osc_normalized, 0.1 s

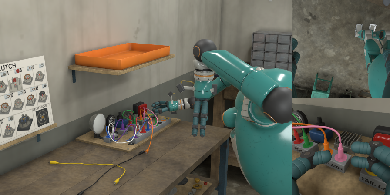R 621 -506 88, 96 24 -16, 25 -97 4, 26, tips 0 -22 129, 12 21 131, -12 21 130. L 233 371 325, 0 0 -100, 0 -100 0, 126, tips 0 75 145, 12 -74 147, -12 -74 147. Base. Camera 77 1616 752, 25 -93 -26, -97 -26 0

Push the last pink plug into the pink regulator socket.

[0.036, 0.005, -0.017, 0.009, 0.017, -0.001, 0.58, 0.000, 0.000, 0.000, 0.000, 0.000, 0.000, 0.000, 0.000, 0.000, 0.000, 0.000, 0.000, 0.000, 0.000, 0.000, -1.00, 0.000, 0.000, 0.000, 0.000, 0.000, 0.000, 0.000, 0.000, 0.000, 0.000, 0.000, 0.000]
